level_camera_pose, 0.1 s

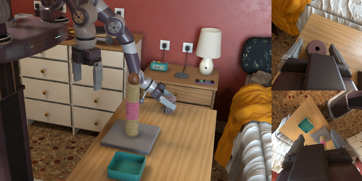R -147 430 1004, 1 100 0, -74 1 67, 94. L 213 721 1461, 82 57 -5, -6 0 -100, 94. Base. Camera 776, 2 41 91, 100 -4 0
R463607501501600500426501567094 L553680615582557495494500400094 B500500500

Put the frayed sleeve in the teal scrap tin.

R463607500501600500427501568094
